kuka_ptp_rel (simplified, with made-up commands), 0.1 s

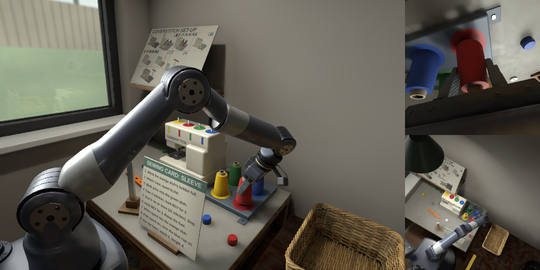R joints 29 56 57 22 81 -125, 571 -183 87, 0 43 -90, -100 -1 0, 49. Torso joints 421. Base. Camera -62 -491 520, 73 59 -33, 64 -77 4

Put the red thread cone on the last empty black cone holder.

PTP_REL {A1 0.00, A2 0.38, A3 0.20, A4 0.04, A5 -0.53, A6 -0.22}
GRIP(43.6)
